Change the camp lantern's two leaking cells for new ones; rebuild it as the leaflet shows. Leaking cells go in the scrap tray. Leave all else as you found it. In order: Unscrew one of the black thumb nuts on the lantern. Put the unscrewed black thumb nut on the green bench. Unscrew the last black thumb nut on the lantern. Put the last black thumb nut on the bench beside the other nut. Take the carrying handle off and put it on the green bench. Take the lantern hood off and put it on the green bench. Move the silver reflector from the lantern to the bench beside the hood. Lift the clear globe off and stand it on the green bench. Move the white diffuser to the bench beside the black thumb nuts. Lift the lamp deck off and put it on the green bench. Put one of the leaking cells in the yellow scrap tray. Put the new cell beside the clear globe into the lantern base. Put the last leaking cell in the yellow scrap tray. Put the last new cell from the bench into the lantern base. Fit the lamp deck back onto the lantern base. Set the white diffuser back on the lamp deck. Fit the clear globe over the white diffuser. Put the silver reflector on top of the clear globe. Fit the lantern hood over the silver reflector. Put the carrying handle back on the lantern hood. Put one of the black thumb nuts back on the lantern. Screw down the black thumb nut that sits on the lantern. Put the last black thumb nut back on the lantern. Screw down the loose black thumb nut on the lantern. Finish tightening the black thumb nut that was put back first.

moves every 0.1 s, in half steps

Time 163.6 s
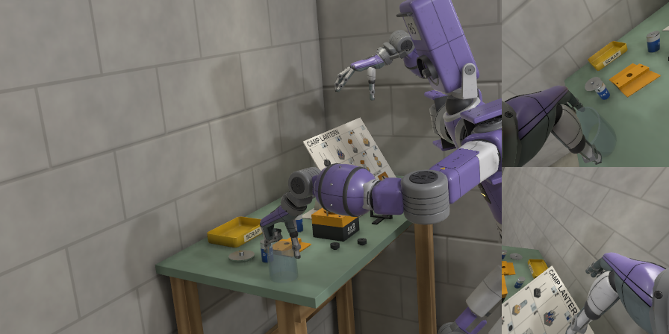C513 R583560742465594500406465501096t515488623i521606624m504606625r487607622e676570764 L508639607500600500581501441056t514501625i515406627m506455563r490457556e586593545

L500496500
L500482500
L500462500e498478498
L502434500t501504500i500498500m500501503r500501503e497466497
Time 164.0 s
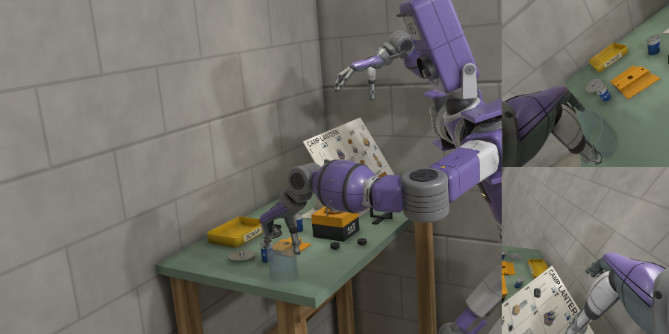C513 R582560742465594500406465501096t515488623i521606624m504606625r487607622e676569764 L508635607499600501581501441056t514502625i515406627m506455563r490457556e586591545

L503414503t501501499i500494498m500501511r500503510e494462501
L509402514t501494499i500500498e493460503
L518402530t501491499i500505498e490458508
L529416547t500490500i500507499
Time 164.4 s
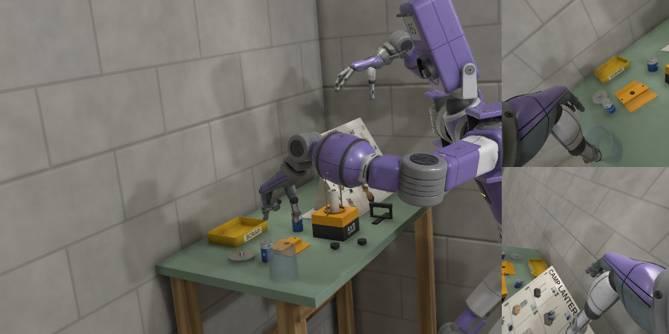C513 R583560742465594501406465501096t515488623i521606624m504606625r487607622e676570764 L511615610499600501581501442050t515497624i515407626m506456574r490460566e584582546

L538430561t500488500i500509500
L547448577t500488500i500512500
L550466582i500511500
L555474589t500498500i500504500
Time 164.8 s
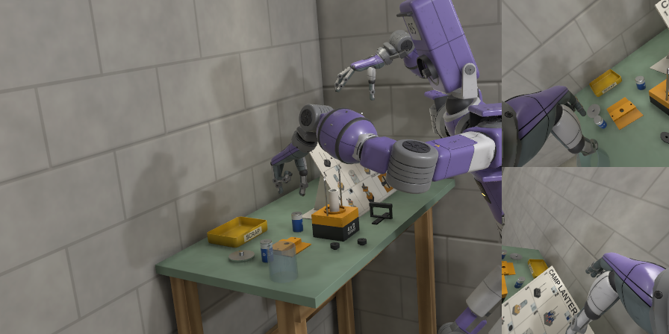C513 R583560742466594501406465501096t515488623i521606624m504606625r487607622e676569764 L520603625499600500581501442031t515484624i515421625m506456574r490460566e580576551

L553480587t500503500e476476538
L555482589t500497499i500506499r500500499
L557480590t500499500i500502500r500499500
L553480587t500496500i500504500r500499500
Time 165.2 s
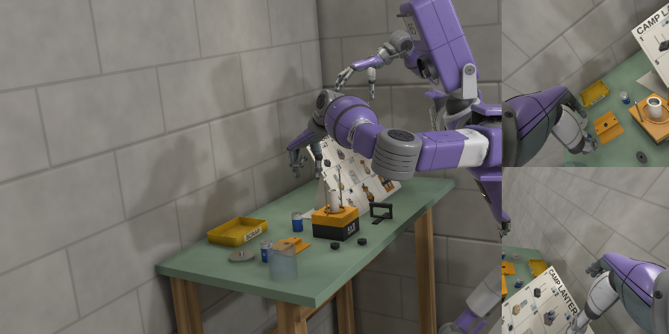C513 R583560742466594501406466501096t515488623i521606624m504606625r487607622e676570764 L532599645499600500581501442027t515483624i515425625m506456574r490460566e574571561

L553482587t500500501i500499500r500500501
L555488587e475474568
L557498590t500501500e478476573
L550522582e481492570
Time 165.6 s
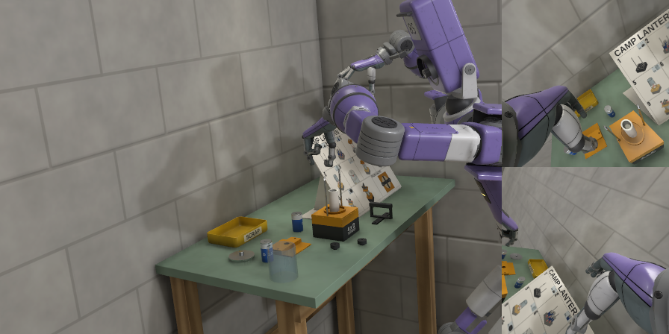C513 R583560742466594501406466501096t515488623i521606624m504606625r487607622e676569764 L544596664499600500581501442028t515483625i515424625m506456574r490460566e569566576

L542548570e485510562
L530570549
L519582528
L507572514
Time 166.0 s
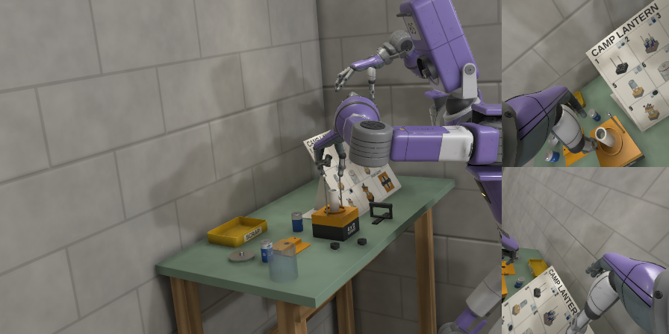C513 R583560742466594501406466501096t515488623i521606624m504606625r487607622e676569764 L551610675500600500581500442028t515483624i515424625m506456574r490460566e566572586

L501550504
L500528500
hold
hold
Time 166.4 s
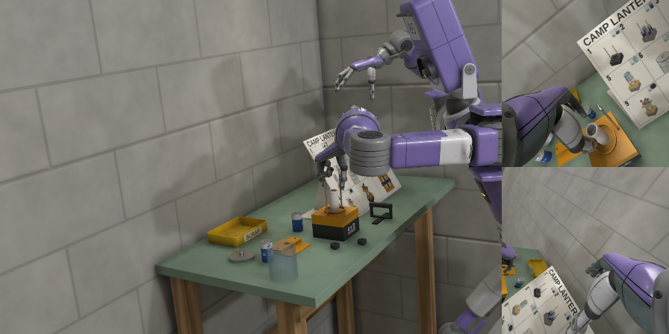C513 R582560742465594500406465501096t515488623i521606624m504606625r487607622e676569764 L551617676500600500581501442028t515483624i515424625m506456574r490460566e565576586

L500500500500498500500
hold
L500500500500500500500
L500502500t500497500i500502500
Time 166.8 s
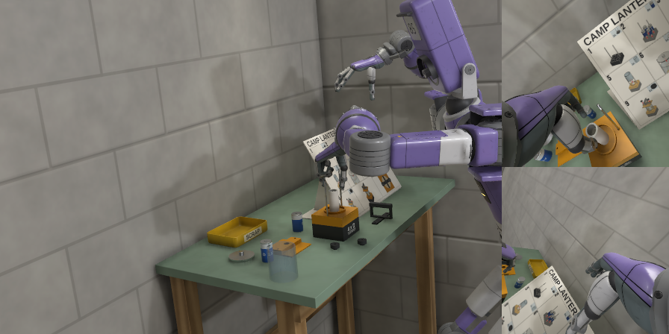C513 R583560742465594500406465501096t515488623i521606624m504606625r487607622e676569764 L551618676500600500582501442028t515483624i515424625m506456574r490460566e565576586

L500516500t500496500i500503500r500500499
L498530502t500498500i500501500
L498534500t500496500i500503500e500514500
L500530500t499500500i500500501e500510500
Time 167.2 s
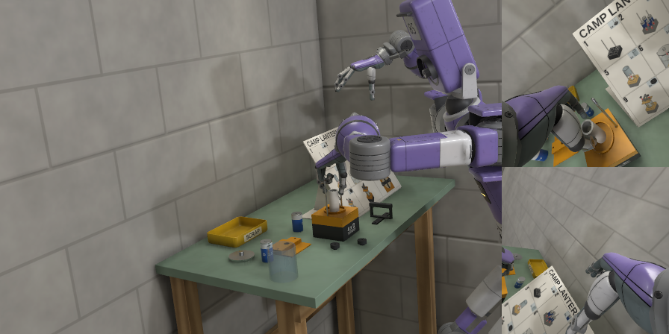C513 R582560742465594500406465501096t515488623i521606624m504606625r487607622e676569764 L551623676500600500582501442022t515479625i515427625m506456574r490460566e565579586

L500518500t500501500i499500500
Li500499500
hold
Lt500497500i500503500
Lt500494500i500505500
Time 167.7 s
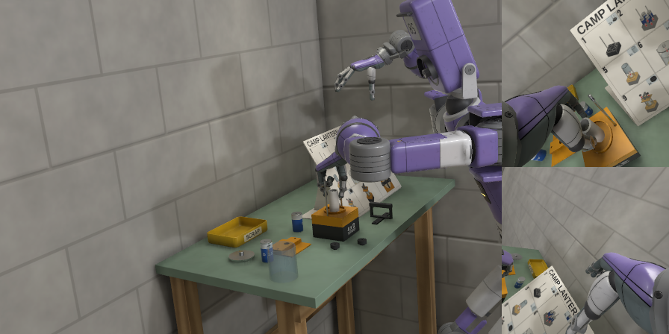C513 R583560742465594500406465501096t515488623i521606624m504606625r487607622e676570764 L551625676500600500581501442022t515479625i515428625m506456574r490460566e565580586

Li500505500
Lt500495500i500505500
Lt500495500i500505500
Lt500498500i500505500
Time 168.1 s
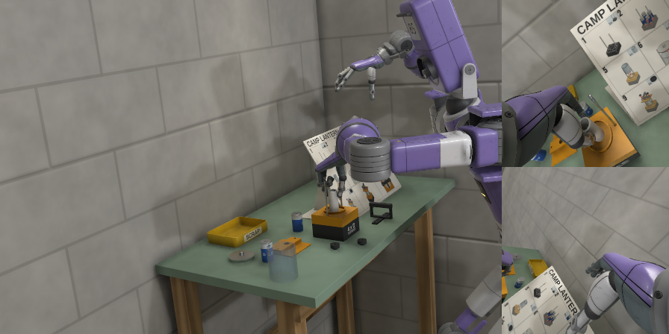C513 R583560742465594500406465501096t515488623i521606624m504606625r487607622e676570764 L551625676500600500581501442014t515474625i515433626m506456574r490460566e565580586

Lt500497499i500504499
Lt500491497i501509497m500500498r500500499
Lt501485496i502513496m500500497r500500497
Lt501484496i502514496m500500497
Lm500500497r500500497
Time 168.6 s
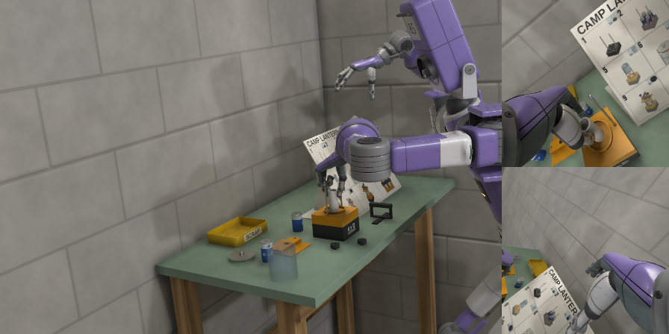C513 R583560742465594500406465501096t515488623i521606624m504606625r487607622e676570764 L551625676500600500581501442013t515473624i515434625m507456571r490460563e565580586

Lt501487497i501512497m500500497r500500497
Lt501492498i501507498m500500497
Lt501494499i501506499m500500497r500500497
Lm500500497
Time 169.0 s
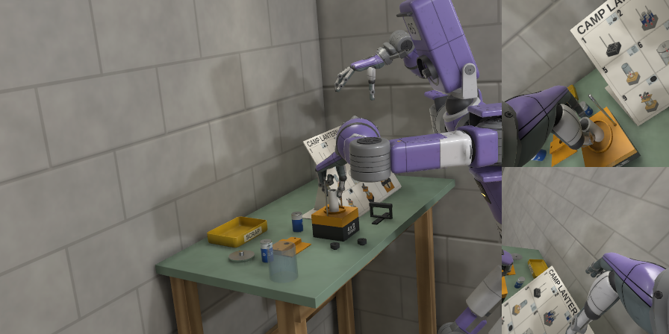C513 R583560742465594500406465501096t515488623i521606624m504606625r487607622e676570764 L551625676500600500581501442013t515473624i515434625m507456567r490460560e565580586

L500498500t500493498i501507498m500500497r500499498
L500488500t500492498i501508498
L500474500m500499498r500499499
L500450500r500499499
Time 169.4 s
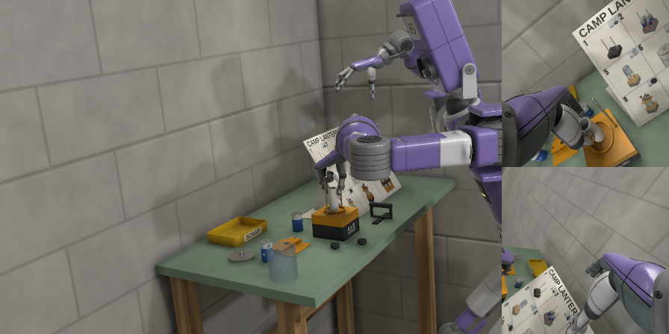C513 R582560742465594500406465501096t515488623i521606624m504606625r487607622e676570764 L551622676500600500582501442013t515473624i515434625m507456564r490458558e565578586

L500426500r500499499
L500410500m500500499r500499499
L500400500e505438505
L505396497
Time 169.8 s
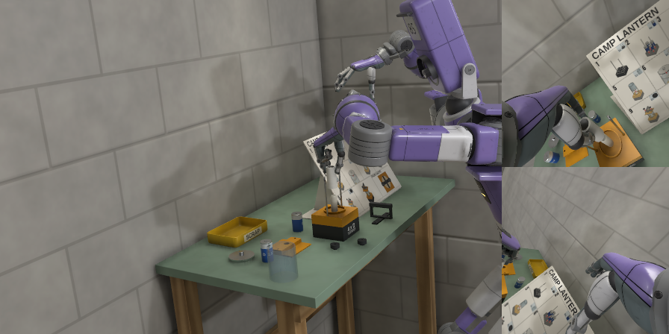C513 R582560742465594501406465501096t515488623i521606624m504606625r487607622e676570764 L551604676500600501581501442014t515473624i515434625m507455563r490457556e566568587

L508400493
L517426487
L527454479
L542496468
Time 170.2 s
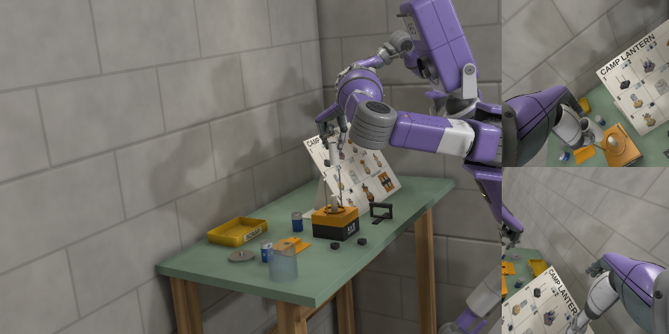C513 R582560742465594500406465501096t515488623i521606624m504606625r487607622e676570764 L555587673499600501581501442014t515473624i515434625m507455563r490457556e568559586

L549532461
L548560455t501491498i501509498e503526456
L544574454t501489497i501511497e504532452
L533584450t502492498i501508498e505544448
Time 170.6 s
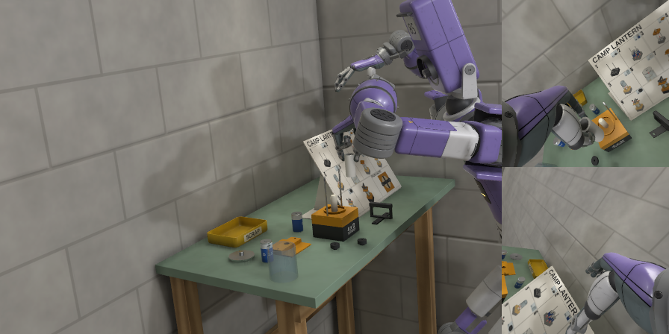C513 R582560742465594500406465501096t515488623i521606624m504606625r487607622e676570764 L565598664499600501581501442013t515473624i515434625m507455563r490457556e569564576

L520588445e510554441
L504584442t501492498
L490584439
L478580440498502498500
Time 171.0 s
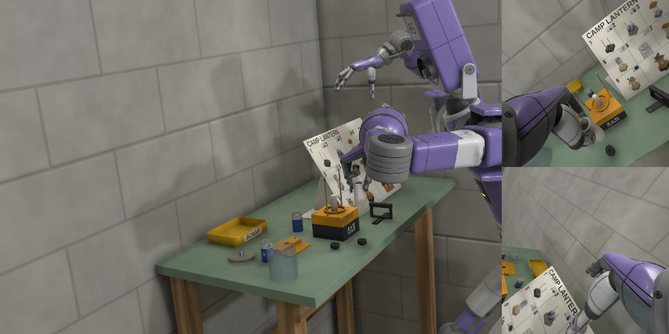C513 R582560742465594500406465501096t515488623i521606624m504606625r487607622e676570764 L567617651499600501581501442014t516473624i515434625m507455563r490457556e573577562

L470580440t500491498i501509498
L468580446500500500500e542546435
L471578453t500489497i501511497
L478568467t501487497i502513497
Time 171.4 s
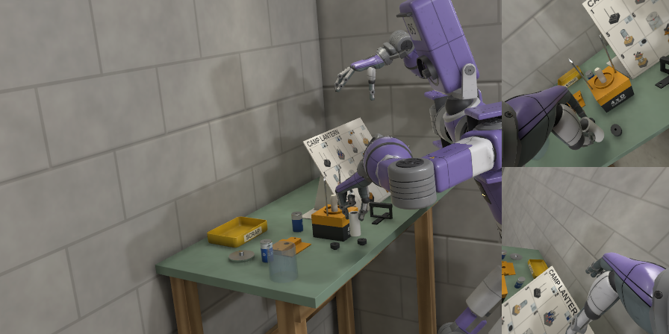C513 R583560742465594500406465501096t515488623i521606624m504606625r487607622e676570764 L560634640500600500581500441013t515473624i515434625m507455563r490457556e582587549

L490552481t501485496i503515496
L497534493t501487497i502513496r500500499
L498522498t500492499i501508498
hold
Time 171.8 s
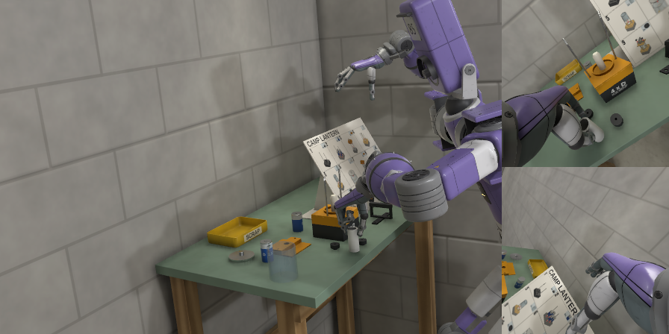C513 R583560742465594500406465501096t515488623i521606624m504606625r487607622e676570764 L559642637500600500581500441013t515473624i515434625m507455563r490457556e584593547

L500504500
Lt501491498
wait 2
Lt500495499i500504499
Lt500499500i500501500
Lt500501500i500499500
Lt500502500i500499500
Lt500502500i500498500
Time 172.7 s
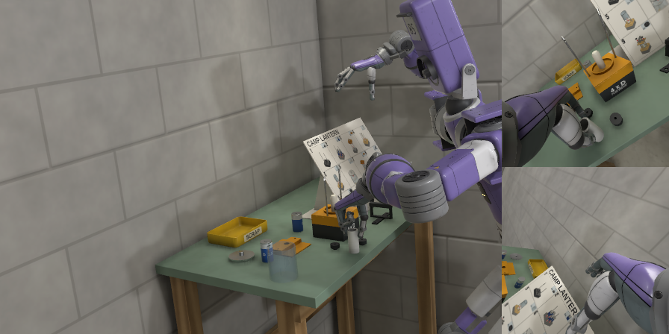C513 R583560742465594500406465501096t515488623i521606624m504606625r487607622e676570764 L559643637500600500581500442017t515475625i515432625m507455563r490457555e584593547

Lt500503500i500498500
Lt500506500i500494500m500501504r500501503
Lt500504500i500495500m500502507r500501505
Li500497500m500502507r500501506
